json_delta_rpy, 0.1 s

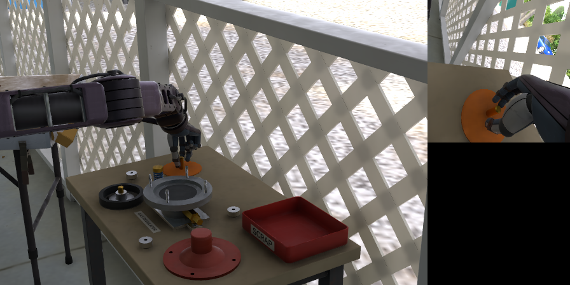R 670 -102 25, 0 -1 -100, 93 36 0, 26, tips 13 20 104, 20 59 105, 5 59 105, -8 33 55, -18 33 50. Base. Camera -300 -1114 613, 68 64 -36, 67 -74 -3

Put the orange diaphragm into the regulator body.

{"arm": {"grip": 0.23}}
